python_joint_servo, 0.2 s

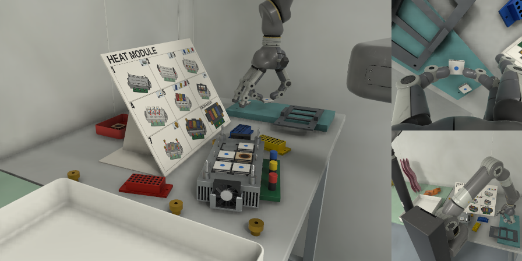R joints 26 46 3 102 -12 38 -93, 567 -212 67, 1 2 -100, 49 87 3, 26, tips 0 -27 158, 30 95 176, 0 23 160, -30 98 175. Torso joints 846. Base. Camera -67 699 361, 69 -64 -35, -68 -73 0
arm.servo_j([0.456, 0.798, 0.059, 1.776, -0.201, 0.660, -1.615])
arm.gripper.move(0.026)
arm.move_thumb(0.000, -0.027, 0.158)
arm.move_index(0.030, 0.095, 0.176)
arm.move_middle(0.000, 0.023, 0.160)
arm.move_ring(-0.030, 0.098, 0.175)
torso.move(0.846)
base.move(0.000, 0.000, 0.000)

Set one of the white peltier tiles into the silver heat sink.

arm.servo_j([0.433, 0.731, 0.045, 1.830, -0.182, 0.671, -1.552])
arm.gripper.move(0.011)
arm.move_thumb(0.000, -0.019, 0.155)
arm.move_index(0.030, 0.095, 0.175)
arm.move_middle(0.000, 0.011, 0.155)
arm.move_ring(-0.030, 0.095, 0.176)
